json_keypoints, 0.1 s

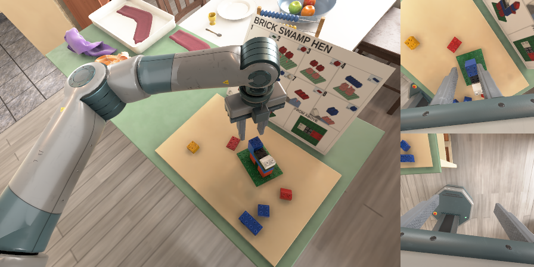R 449 -142 1127, 0 0 -100, 0 -100 0, 128. L 670 335 975, 0 0 -100, 94 -34 0, 45. Camera 444 119 1532, 17 47 -86, 81 -56 -15
{"right": {"points": [449.7, -141.6, 1247.1, 449.5, -67.7, 1127.0, 449.4, -215.7, 1127.1]}, "left": {"points": [669.8, 334.4, 1095.0, 700.4, 323.5, 975.0, 639.7, 345.5, 974.9]}}

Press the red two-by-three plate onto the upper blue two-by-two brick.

{"right": {"points": [449.7, -141.4, 1247.0, 449.5, -67.4, 1127.0, 449.4, -215.4, 1127.1]}, "left": {"points": [659.1, 365.8, 1096.9, 686.8, 349.0, 976.9, 631.7, 382.7, 976.8]}}
